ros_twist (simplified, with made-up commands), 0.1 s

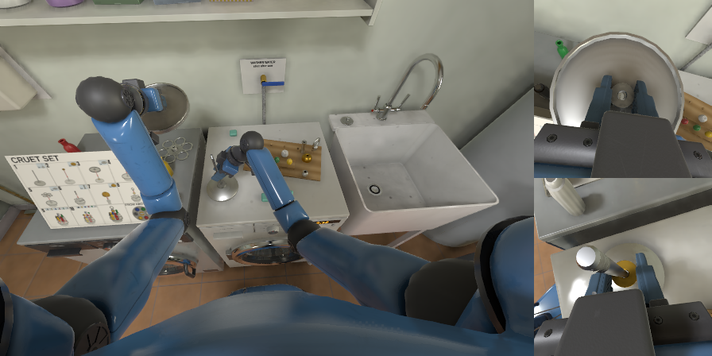R 561 147 107, 8 64 -76, 99 -13 0, 33. L 613 262 388, 81 6 -58, 8 -100 1, 29. Base. Camera 102 -6 729, 56 -5 -83, -8 -100 0

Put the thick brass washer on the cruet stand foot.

right_twist: {linear: {x: 0.004, y: 0.002, z: -0.127}, angular: {x: 0.00, y: 0.00, z: 0.00}}
right_gripper: {position: 0.000}
left_twist: {linear: {x: 0.000, y: 0.000, z: 0.000}, angular: {x: 0.00, y: 0.00, z: 0.00}}
left_gripper: {position: 0.000}
cmd_vel: {linear: {x: 0.000, y: 0.000}, angular: {z: 0.00}}
